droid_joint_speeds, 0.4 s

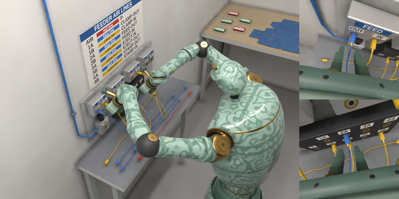R joints 127 11 -110 89 -130 82 -118, 640 -20 186, 64 -3 -77, -4 -100 1, 24. L joints 139 48 -112 99 -120 80 -147, 640 268 274, 63 2 -78, 6 -100 2, 24. Torso joints 228. Base. Camera -121 1106 1311, 40 -64 -66, -86 -51 -3

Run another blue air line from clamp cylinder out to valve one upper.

[0.42, 0.10, 0.13, 0.41, 0.22, 0.63, 0.23, 0.78, 0.24, 0.06, -0.16, 0.43, -0.24, 0.57, 0.63, 0.78, 0.000, 0.000, 0.000, 0.000]
